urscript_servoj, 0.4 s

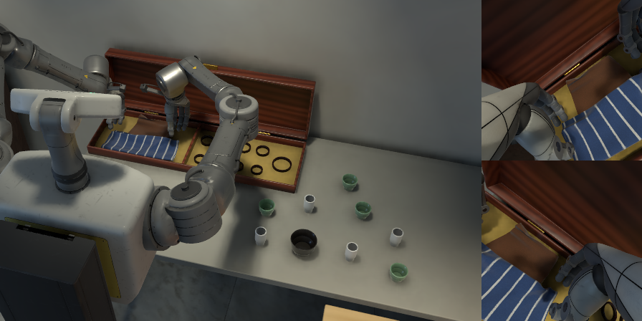R joints 79 19 -77 51 -107 69 -130, 699 37 75, -36 0 -93, 93 1 -36, 36, tips 14 25 134, 25 77 136, 6 77 135, -11 78 131. L joints 94 51 -121 97 81 -39 70, 680 236 75, -37 0 -93, -93 0 37, 36, tips 14 -25 134, 24 -77 135, 7 -77 135, -12 -77 132. Torso joints 741. Base. Camera -617 -496 1382, 68 16 -72, 24 -97 2
servoj([1.3850, 0.3388, -1.3465, 0.8963, -1.8603, 1.2125, -2.2753]) # right
rq_move(166) # right
set_thumb([0.014, 0.025, 0.134]) # right
set_index([0.025, 0.077, 0.136]) # right
set_middle([0.006, 0.077, 0.135]) # right
set_ring([-0.011, 0.078, 0.131]) # right
servoj([1.6462, 0.8857, -2.1190, 1.6843, 1.4170, -0.6798, 1.2303]) # left
rq_move(167) # left
set_thumb([0.014, -0.025, 0.134]) # left
set_index([0.024, -0.077, 0.135]) # left
set_middle([0.007, -0.077, 0.135]) # left
set_ring([-0.012, -0.077, 0.132]) # left
set_torso([0.741])
set_base([0.000, 0.000, 0.0000])

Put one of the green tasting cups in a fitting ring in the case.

servoj([1.4326, 0.4687, -1.3684, 1.1777, -1.9182, 1.2375, -2.0906]) # right
set_thumb([0.014, 0.024, 0.134]) # right
set_index([0.025, 0.077, 0.135]) # right
set_middle([0.006, 0.078, 0.135]) # right
servoj([1.7121, 0.9830, -2.1412, 1.8387, 1.2216, -0.6769, 1.4052]) # left
rq_move(166) # left
set_thumb([0.014, -0.024, 0.134]) # left
set_middle([0.007, -0.077, 0.136]) # left
set_ring([-0.012, -0.076, 0.131]) # left
set_torso([0.740])
set_base([0.000, 0.000, -0.0001])
